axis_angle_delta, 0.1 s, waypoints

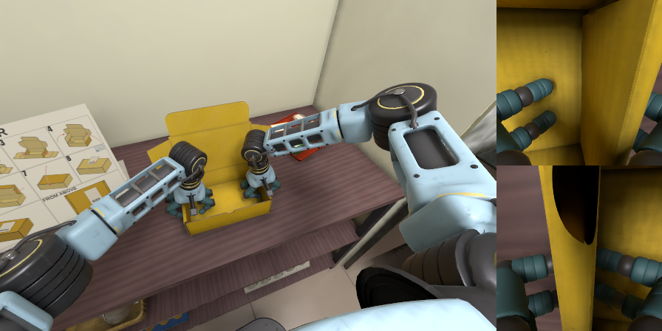R 469 -251 -3, -1 -15 -99, 13 98 -15, 5, tips 19 -3 106, 19 19 106, -19 19 107, -19 -2 106. L 498 -10 7, 3 17 -98, 13 98 18, 46, tips 19 31 115, 19 -31 115, -19 -31 115, -19 31 115. Base. Camera 117 -31 575, 62 -29 -73, -42 -91 0

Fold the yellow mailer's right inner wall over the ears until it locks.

right position: 0.3 -0.1 0.8; rotation: -0.94 0.34 0.00 1.8; gripper: 1.4; thumb: 0.0 -1.0 0.1; index: 0.0 0.6 0.3; middle: 0.0 0.6 0.3; ring: 0.0 -1.1 0.1
left position: 0.1 0.0 -1.4; rotation: 0.99 -0.01 0.13 1.9; gripper: 5.9; thumb: 0.0 -0.1 0.0; index: 0.0 -2.2 0.5; middle: 0.0 -1.5 0.3; ring: 0.0 0.1 0.0
base: 0.0 0.0 0.0
